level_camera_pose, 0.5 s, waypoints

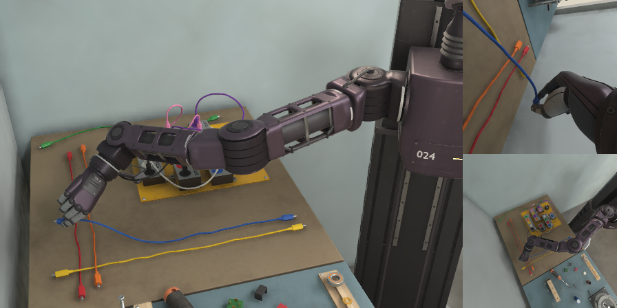R -344 752 914, -70 71 3, -7 -3 -100, 1, tips 12 30 104, 14 49 105, 5 38 52, -9 36 47, -18 35 43. Base. Camera 829, -1 55 84, 100 1 0
R414688479430571503493497400001t500500500i500500500m500500500r500500500l500500500 B500500500

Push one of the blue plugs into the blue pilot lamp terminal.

R420676484446581524457497410000t503519493i502482492l500500501
